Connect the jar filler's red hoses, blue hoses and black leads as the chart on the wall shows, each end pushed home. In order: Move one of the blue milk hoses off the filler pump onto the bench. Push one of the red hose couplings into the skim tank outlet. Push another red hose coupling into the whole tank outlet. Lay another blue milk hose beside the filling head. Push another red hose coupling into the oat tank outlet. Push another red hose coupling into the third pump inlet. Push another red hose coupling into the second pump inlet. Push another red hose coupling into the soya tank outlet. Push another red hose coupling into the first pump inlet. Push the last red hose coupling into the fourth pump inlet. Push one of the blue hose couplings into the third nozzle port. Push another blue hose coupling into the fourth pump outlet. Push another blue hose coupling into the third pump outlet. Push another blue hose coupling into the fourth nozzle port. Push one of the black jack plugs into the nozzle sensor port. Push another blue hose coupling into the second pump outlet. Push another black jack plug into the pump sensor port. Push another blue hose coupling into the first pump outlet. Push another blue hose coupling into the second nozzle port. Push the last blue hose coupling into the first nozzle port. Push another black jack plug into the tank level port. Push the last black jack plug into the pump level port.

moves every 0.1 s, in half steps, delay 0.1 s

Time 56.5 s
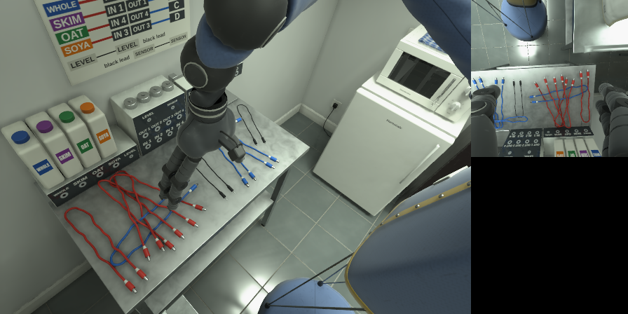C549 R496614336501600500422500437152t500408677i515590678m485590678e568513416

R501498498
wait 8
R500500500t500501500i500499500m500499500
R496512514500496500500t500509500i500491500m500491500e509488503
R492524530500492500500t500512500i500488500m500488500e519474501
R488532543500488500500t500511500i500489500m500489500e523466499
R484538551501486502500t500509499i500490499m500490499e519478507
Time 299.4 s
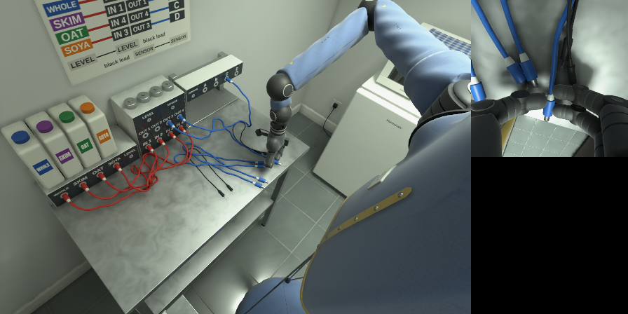C549 R563717431511599494545500589006t500485657i515513659m485515659e629583494

R489432539493556490500
R487432548493566490500i500492496e556466498
R487434552493570490500e557472495
R485434553493572492500e565484493
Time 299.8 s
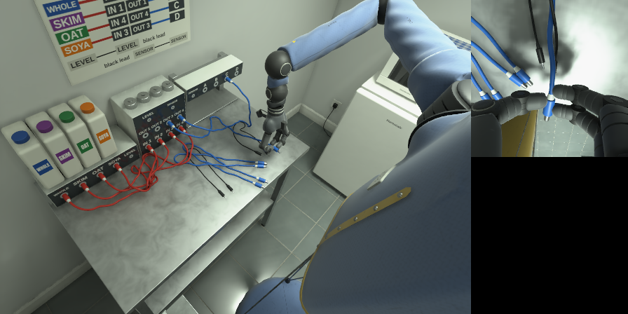C549 R560703439515597483576500566006t500485658i515513659m485515660e638576493

R487436552492572494500e572486491
R487436552491572497500
R488444552493572498500
R487450554495572497500
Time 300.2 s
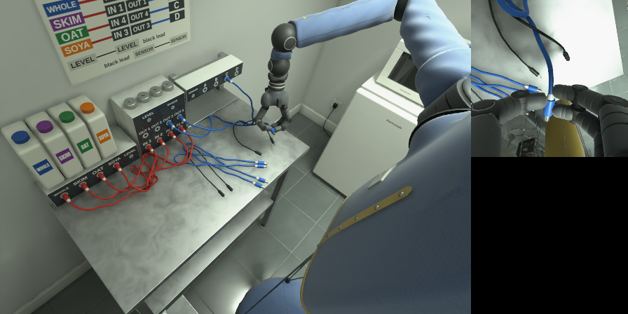C549 R557689451506595471599498516006t500485658i515513659m485515660e653572491

R487458554498570499500
R485464555500572500500
R485472553500574500500
R485478555501574498500e544504487
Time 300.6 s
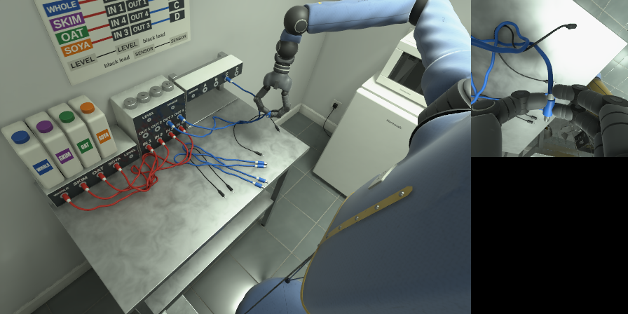C549 R553680464491595469592497461006t500485658i515513659m485515660e667574488

R486482557503572495500e531498491
R483482555503572497500e524500491
R485484555503574495500
R485484555503574495500
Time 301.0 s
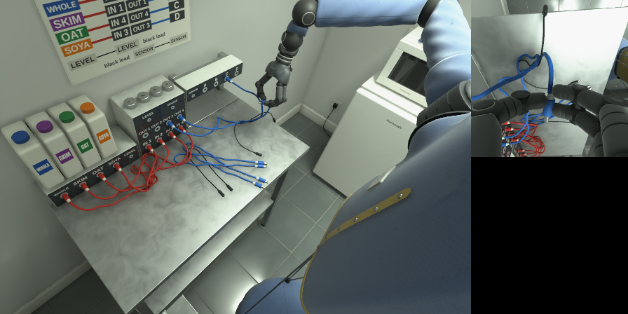C549 R550676477479595479557495418006t500485658i515513659m485514660e674574485

R483484553501574496500
R483484553501572496500
R481484556501572496500
R483484553499572496500e477488507
